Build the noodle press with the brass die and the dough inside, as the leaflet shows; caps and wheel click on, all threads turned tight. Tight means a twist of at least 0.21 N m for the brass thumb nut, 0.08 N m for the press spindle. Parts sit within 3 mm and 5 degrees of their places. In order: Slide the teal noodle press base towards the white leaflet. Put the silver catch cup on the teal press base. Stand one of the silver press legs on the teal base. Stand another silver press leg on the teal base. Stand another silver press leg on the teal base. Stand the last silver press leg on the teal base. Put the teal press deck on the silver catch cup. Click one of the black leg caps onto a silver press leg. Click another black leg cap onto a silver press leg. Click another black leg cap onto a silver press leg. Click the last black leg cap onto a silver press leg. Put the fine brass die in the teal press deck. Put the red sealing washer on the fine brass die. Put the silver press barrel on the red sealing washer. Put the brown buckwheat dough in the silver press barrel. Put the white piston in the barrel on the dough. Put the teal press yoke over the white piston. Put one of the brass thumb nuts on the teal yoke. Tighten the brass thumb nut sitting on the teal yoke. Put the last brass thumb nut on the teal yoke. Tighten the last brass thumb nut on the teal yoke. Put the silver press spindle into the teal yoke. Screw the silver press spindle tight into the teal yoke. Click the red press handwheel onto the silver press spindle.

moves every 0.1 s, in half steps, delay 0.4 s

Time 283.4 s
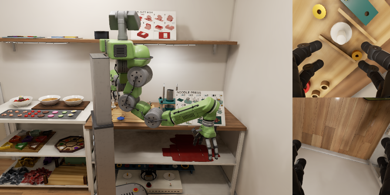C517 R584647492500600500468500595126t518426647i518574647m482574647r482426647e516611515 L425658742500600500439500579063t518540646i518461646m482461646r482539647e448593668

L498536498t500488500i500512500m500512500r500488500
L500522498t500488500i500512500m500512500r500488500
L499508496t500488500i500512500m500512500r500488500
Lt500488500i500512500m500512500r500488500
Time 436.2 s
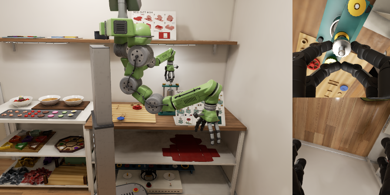C517 R584625492500600500468500595126t518426647i518574647m482574647r482426647e516589515 L557603718499600500543500410028t519522647i518478646m482493641r482507641e506552662

L517500494500382500500t500501500i500499500m500488504r500511504
L516498499502382500500r500507503
L515498503502382500500t500499500i500501500m500496501r500504501
L513498505502382500500m500498501
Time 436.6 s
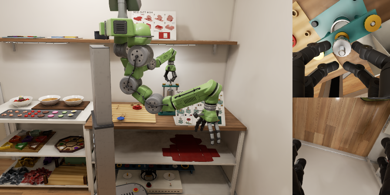C517 R584625492500600500468500595126t518426647i518574647m482574647r482426647e516589515 L560603716499600500595501468037t519527646i518473647m482484643r482516643e509557662

L512498510500382500500r500502500
L509498512500382500500m500499500
L505498515502380500500m500499500
L501498516502382500500
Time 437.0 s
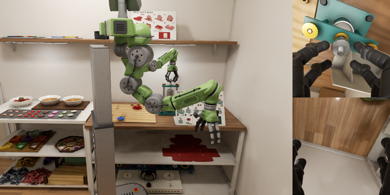C517 R584625492500600500468500595126t518426647i518574647m482574647r482426647e516589515 L564603716499600500586501551037t519527646i518473647m482475646r482525646e512560663

L498498517502382500500
L493498516502382500500
L491498514502382500500
L488498511500382500500
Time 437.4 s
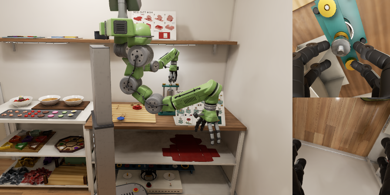C517 R584625492500600500468500595126t518426647i518574647m482574647r482426647e516589515 L566603719499600500518500598037t519526646i518474647m482474646r482526646e514561667

L484498510500382500500
L481496508502382500500
L480498502502382500500
L479498498502382500500
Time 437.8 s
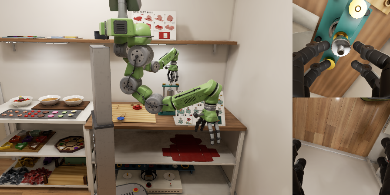C517 R584625492500600500468500595126t518426647i518574647m482574647r482426647e516589515 L565603723499600500438499579037t519526646i518474647m482474647r482526646e515563669

L479498496500382500500
L480498492500382500500
L481496488500382502500
L484498485500382502500
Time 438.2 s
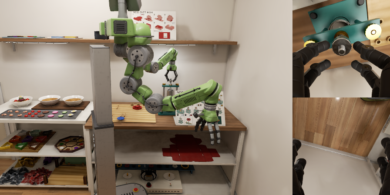C517 R584625492500600500468500595126t518426647i518574647m482574647r482426647e516589515 L562603724499600500400499505037t519526646i518474647m482474647r482526646e513566670

L488496484502390500500
L493498487502430500500
L496498493500472500500
hold
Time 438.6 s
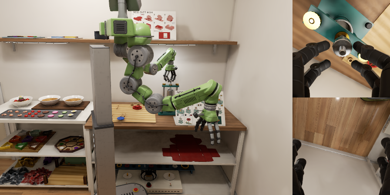C517 R584625492500600500468500595126t518426647i518574647m482574647r482426647e516589515 L558603723499600500424499436037t519526646i518474647m482474647r482526646e511568669

hold
L498498498500502500500t500498500i500503500m500503500r500498500
Lt500492500i500508500m500508500r500492500
L496496499500502500500t500489500i500512500m500512500r500489500
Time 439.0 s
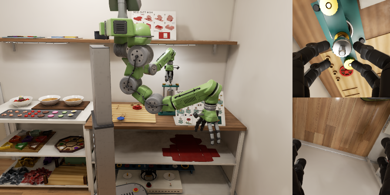C517 R584625492500600500468500595126t518426647i518574647m482574647r482426647e516589515 L557603721499600500467499406037t519526646i518474647m482474647r482526646e510568667

L498498498500510500500t500496499i500507498m500507498r500494498
L501498504500548500500t500484493i500523490m500522490r500479491
L505500511500590500500t500471484i500541474m500537476r500463477
L509498512500610500500t500464478i500549464m500542469r500458469
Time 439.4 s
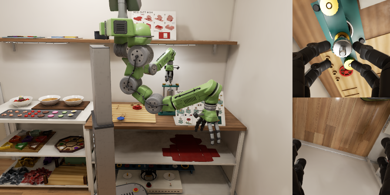C517 R584625492500600500468500595126t518426647i518574647m482574647r482426647e516589515 L557603722499600500466499406029t519523647i518478647m482478647r482523646e510567668

L510496510500614498500m500531477r500468476
L514496507498616498500t499462477i500550464m500533476r500466475
L515496505500616500500
L516496501500616500500
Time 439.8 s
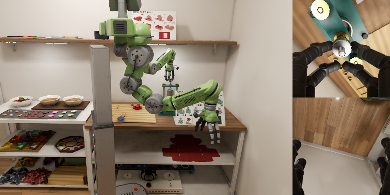C517 R584625492500600500468500595126t518426647i518574647m482574647r482426647e516589515 L558603723498600500430499429023t519520646i518481645m482496639r482506640e511565668

L516496497500616498500m500533475
L515496493498616498500
L514496491500616500500
L512496487500616500500
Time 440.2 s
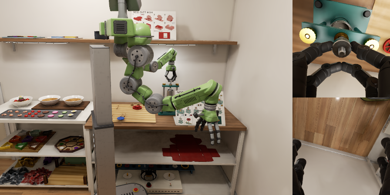C517 R584625492500600500468500595126t518426647i518574647m482574647r482426647e516589515 L562604724498600500400498505022t519519645i518481645m482496640r482505640e513561669

L509496484500618498500
L504496483498616498500
L502496481498616500500
L498496482500616500500
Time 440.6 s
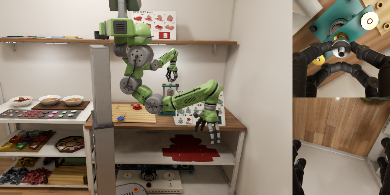C517 R584625492500600500468500595126t518426647i518574647m482574647r482426647e516589515 L564604723499600500429499570022t518519645i518481645m482496640r482505640e514558668

L494496481500616500500t500463479i500551463
L490496482500616500500
L488496484498616500500
L485496487498618500500
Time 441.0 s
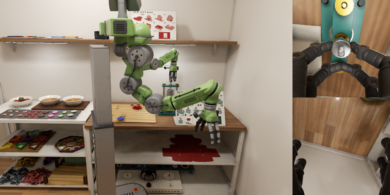C517 R584625492500600500468500595126t518426647i518574647m482574647r482426647e516589515 L566604719499600500515501599022t518519645i518480646m482496640r482505640e513556665

L481496490498614500500
L482496494500604500500
L483496496500592500500e491498496
L485496497500584500500e494502499
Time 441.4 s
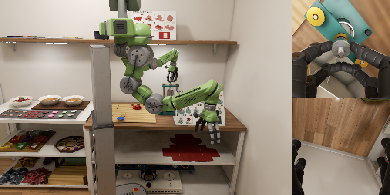C517 R584625492500600500468500595126t518426647i518574647m482574647r482426647e516589515 L564604717499600500578501563022t518519645i518480646m482496640r482505640e511554663

L486496501498576500500e497504503
L490496500500550500500
L494496499500520500500
hold
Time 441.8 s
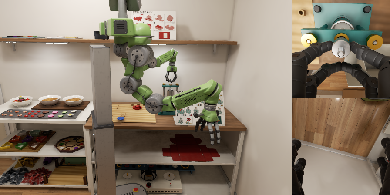C517 R584625492500600500468500595126t518426647i518574647m482574647r482426647e516589515 L561604716499600500599501486022t519519645i518481646m482496640r482505640e508553660

hold
L494496499500528500500
L490496502500552500500e500500502
L492496502500542500500e500504502
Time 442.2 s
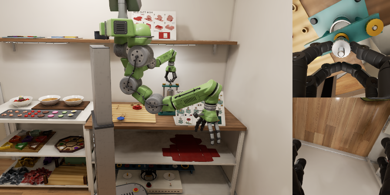C517 R584625492500600500468500595126t518426647i518574647m482574647r482426647e516589515 L560604716499600499590501457022t519519645i518481646m482496640r482505640e507553661

hold
hold
hold
Lt499480491i500530486m500519489r500481489
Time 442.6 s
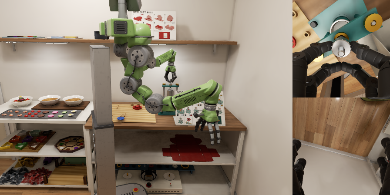C517 R584625492500600500468500595126t518426647i518574647m482574647r482426647e516590515 L559604716499600499582501442022t520519645i518481646m482496640r482505640e507553661

Lt500501500i500501500m500501500r500499500
Li500499500m500499500r500501500
Lt500501500i500499500m500499500
Lt500501499i500499499m500499499r500501499
Lt500502500i500498500m500498500r500501500
L498498498t499509500i500491500m500485503r500514503
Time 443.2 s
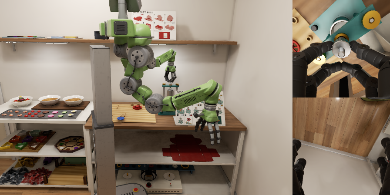C517 R584625492500600500468500595126t518426647i518574647m482574647r482426647e516590515 L559604717499600500578501437025t520521646i518480646m482495641r482507641e507553661

Lt498515501i500485501m500476505r500523505
Lt498519501i500482501m500471505r500528505
Lt499519501i500481500m500472503r500527503
Lt500518500i500482500m500475501r500524501
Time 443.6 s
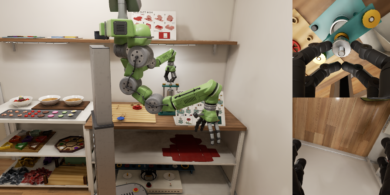C517 R584625492500600500468500595126t518426647i518574647m482574647r482426647e516590515 L559604716499600500577501436032t520524646i518476646m482491641r482510642e507553661

Lt500518500i500481500m500477501r500522500
Lt500518500i500481500m500479500r500521500
Lt500517500i500481499m500480499r500520499
Li500488499m500487499
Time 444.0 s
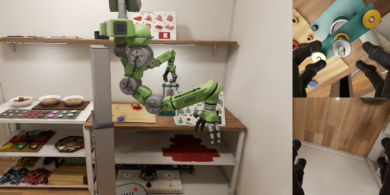C517 R584625492500600500468500595126t518426647i518574647m482574647r482426647e516590515 L558604716499600499577501436071t519545647i518458647m482461647r482539647e507553661

Lt500504500
Lt500501500i500498500m500497500r500503500
hold
hold
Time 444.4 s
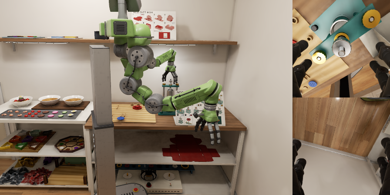C517 R584625492500600500468500595126t518426647i518574647m482574647r482426647e516590515 L559604716499600499577501436119t519569647i518433647m482434647r482566647e507553661

hold
Lt500499500
hold
L498484498
L498458498
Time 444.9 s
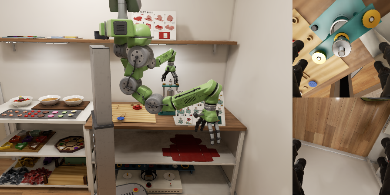C517 R584625492500600500468500595126t518426647i518574647m482574647r482426647e516590515 L559604716499600499577501436122t519569647i518431647m482431646r482569647e507553661

L490444500
L476446503500496500500
L453462508500490500500
L426480516500484500500
L407502522500482500500
L403520525500482500500
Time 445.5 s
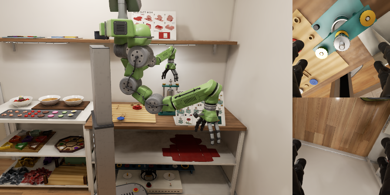C517 R584625492500600500468500595126t518426647i518574647m482574647r482426647e516590515 L558597717499600500577501436121t519569647i518431647m482431646r482569647e507549661

L405538523500482500500
L405548523500482500500
L409560522500482500500
L422568519500484500500
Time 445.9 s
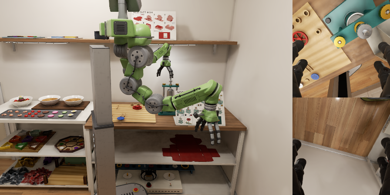C517 R584625492500600500468500595126t518426647i518574647m482574647r482426647e516590515 L545593720499600500583501444121t519569647i518431647m482431646r482569647e499548661

L432580517500486502500
L436588516500488502500
L437594514500488500500
L437598514502488500500
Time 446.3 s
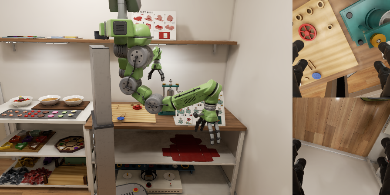C517 R584625492500600500468500595126t518426647i518574647m482574647r482426647e516590515 L523605726500600500590500457121t519569647i518431647m482431646r482569647e486559659

L436598516502488500500
L436596514502488500500
L436596514502486500500
L437596514502486500500
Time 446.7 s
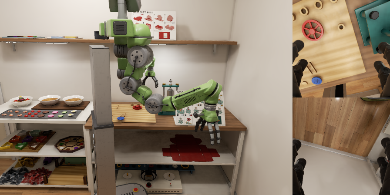C517 R584625492500600500468500595126t518426647i518574647m482574647r482426647e516590515 L511621729500600499594500465121t519569647i518431647m482431646r482569647e482568659

L438596516500488500500
L438596516500488500500
L444586514502490500500
L455570510502492500500
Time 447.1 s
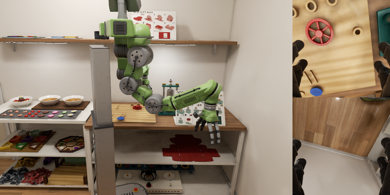C517 R584625492500600500468500595126t518426647i518574647m482574647r482426647e516590515 L497644733500600500597500475121t519569647i518431647m482431646r482569647e475580659

L471542506502494502500
L486518501
L496502499
L500498498502500500500
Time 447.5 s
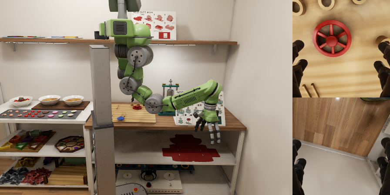C517 R584625492500600500468500595126t518426647i518574647m482574647r482426647e516590515 L486662736500600499598499482121t519569647i518431647m482431646r482569647e472584662

hold
hold
L498518498t500495500i500506500m500506500r500494500e500518502
L498536500t500489500i500511500m500512500r500489500
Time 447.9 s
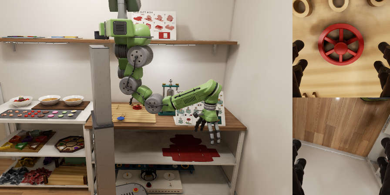C517 R584625492500600500468500595126t518426647i518574647m482574647r482426647e516590515 L482668737500600500599500485121t519569647i518431647m482431646r482569647e471585663

L498546500t500489500i500512500m500512500r500488500
L500538502t500492500i500511500m500512500r500489500
L499526496t500495500i500511500m500512500r500488500
L500506498t500496500i500512500m500512500r500488500
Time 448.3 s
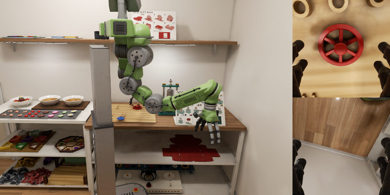C517 R584625492500600500468500595126t518426647i518574647m482574647r482426647e516590515 L482669737500600500599500485119t519568647i518432647m482432647r482568647e471586663

Lt500495500i500511500m500510500r500490500
L499500496t500493500i500500499m500499500r500501500
Lt500492499i500499500
Lt500495500i500512500m500513500r500487500
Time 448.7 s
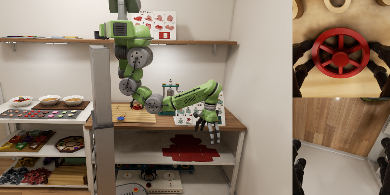C517 R584625492500600500468500595126t518426647i518574647m482574647r482426647e516590515 L482677737500600500599500485091t519555647i518448647m482449647r482552647e471588665

Lt500479499i500540494m500541494r500461495
L498496498t500464493i500561480m500562480r500441482
L500474498t500457490i500564475m500564475r500436477
L504448499i500562476m500562476r500435477
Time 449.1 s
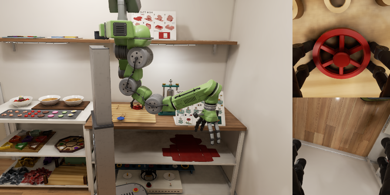C517 R584625492500600500468500595126t518426647i518574647m482574647r482426647e516590515 L482677737500600500599500485085t519550647i518448646m482448646r482552646e471588665

L520424496
L536416488
L550408485
L560404485
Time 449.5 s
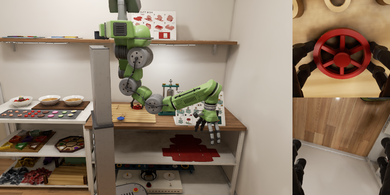C517 R584625492500600500468500595126t518426647i518574647m482574647r482426647e516590515 L482674737500600500599500485081t519550647i518453646m482453646r482551646e471588664

L564404486
L564404486
L563404486
L562404484
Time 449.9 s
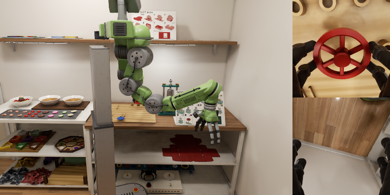C517 R584625492500600500468500595126t518426647i518574647m482574647r482426647e516590515 L489659735500600501599500485080t519549646i518453646m482453646r482551646e473586660

L562404482
L564404484
L564402484
L564404484
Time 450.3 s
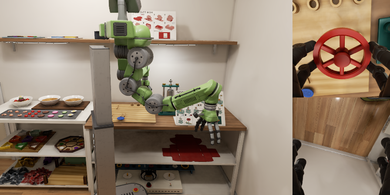C517 R584625492500600500468500595126t518426647i518574647m482574647r482426647e516590515 L504637732500600501599500485080t519549646i518453646m482453646r482551646e479578659

L562408484
L562414484500502500500
L570424483
L580436481
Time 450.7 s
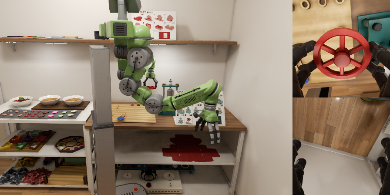C517 R584625492500600500468500595126t518426647i518574647m482574647r482426647e516590515 L517618729500600501599500485080t519549646i518453646m482453646r482550646e486568660

L586444479498500498500
L589448478
L589464478
L585482477
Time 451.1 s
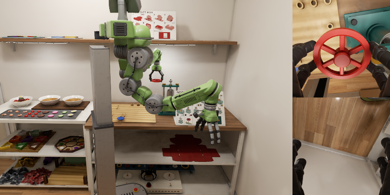C517 R584625492500600500468500595126t518426647i518574647m482574647r482426647e516590515 L532601726500600501599500484080t519549646i518453646m482453646r482550646e494557662

L573496480502502498500
L560500485
L533500491
L509498496
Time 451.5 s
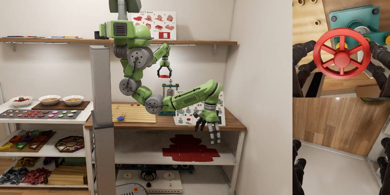C517 R584625492500600500468500595126t518426647i518574647m482574647r482426647e516590515 L549593722500600499599500484080t519549646i518453646m482453646r482550646e502550664

hold
hold
hold
hold
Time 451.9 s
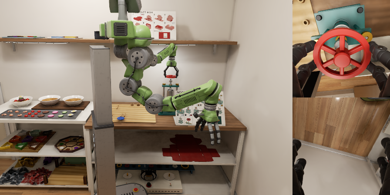C517 R584625492500600500468500595126t518426647i518574647m482574647r482426647e516590515 L562593720500600500599500483080t519549646i518453646m482453646r482550646e510549665

L496500499500500502500
L494504501
L496510501
L496516499
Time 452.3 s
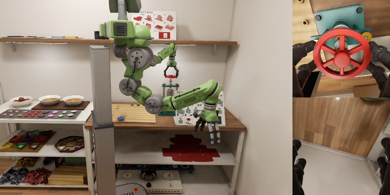C517 R584625492500600500468500595126t518426647i518574647m482574647r482426647e516590515 L561593720501600500599499483080t519549646i518453646m482453646r482550646e510549665

L497520497
L497522497
L498530498i501561477m501562476r501436477
L498536498i501561477m501562476r501436477
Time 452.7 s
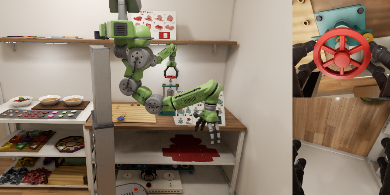C517 R584625492500600500468500595126t518426647i518574647m482574647r482426647e516590515 L561594720500600500599500483080t519549646i518453646m482453646r482550646e510551665

L498540498i501561477m501562476r501436477
L497552497
L498554498
L498550500
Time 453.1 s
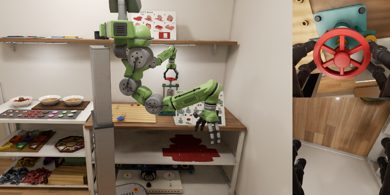C517 R584625492500600500468500595126t518426647i518574647m482574647r482426647e516590515 L561599720500600500599500483080t519549646i518453646m482452646r482550646e510554665

L498536500
L498518498
L498504498
L498494498
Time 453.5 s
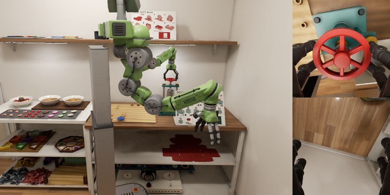C517 R584625491500600500468500595126t518426647i518574647m482574647r482426647e516590515 L561600720501600502599499483080t519549646i518453646m482453646r482550646e510555665

L498492498
hold
L497492497
hold
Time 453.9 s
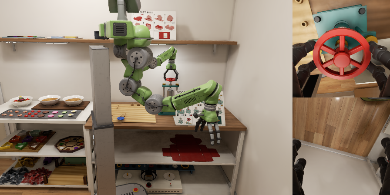C517 R584625492500600500468500595126t518426647i518574647m482574647r482426647e516590515 L561600720500600501599500483080t519549646i518453646m482452646r482550646e510554665

hold
L498498498t499468496i500549487m500550487r500449488
L497502497t500489500i500518499m500518499r500482500
L497504497t500501500i500500501m500500501r500501500
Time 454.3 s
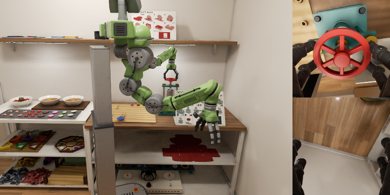C517 R584625492500600500468500595126t518426647i518574647m482574647r482426647e516590515 L561599720500600500599500483080t519549646i518453646m482452646r482550646e510554665

L500502498t500501500i500499500m500499500r500501500
L499486496t500501500i500499500m500498500r500501500
L500468492t500501500i500499500m500499500r500501500
L502458479500504500500t500505500i500495500m500495500r500504500
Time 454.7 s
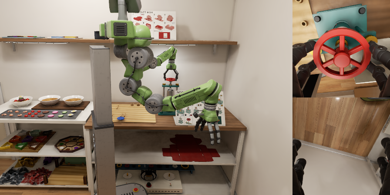C517 R584625492500600500468500595126t518426647i518574647m482574647r482426647e516590515 L561599720500600501599500483082t519550646i518452647m482452647r482551646e510554665

L506462460500508500500t499510500i500489500m500489500r500510500
L510472434500512500500t499514500i500485500m500485500r500514500
L516476415500516500500i500488500m500488500
L518478406500518500500r500505500
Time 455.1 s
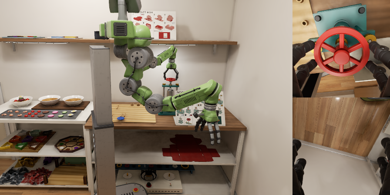C517 R584625492500600500468500595126t518426647i518574647m482574647r482426647e516590515 L561597720500600500599500483087t520552646i518449647m482449647r482553646e510552664

L520480404498520500500
L520482404498520500500
L517482408498518500500
L514486425498514500500
